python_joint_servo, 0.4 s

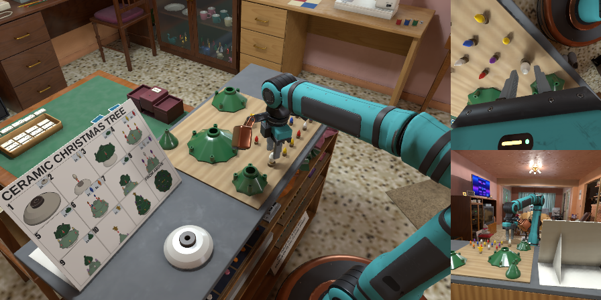R joints 30 -17 120 0 77 -75, 423 -209 71, 0 0 -100, -71 71 0, 34. Camera 227 590 812, 31 -67 -67, -91 -41 -1
arm.servo_j([0.523, -0.294, 2.086, -0.001, 1.345, -1.310])
arm.gripper.move(0.034)

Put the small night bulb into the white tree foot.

arm.servo_j([0.523, -0.285, 2.136, -0.001, 1.287, -1.310])
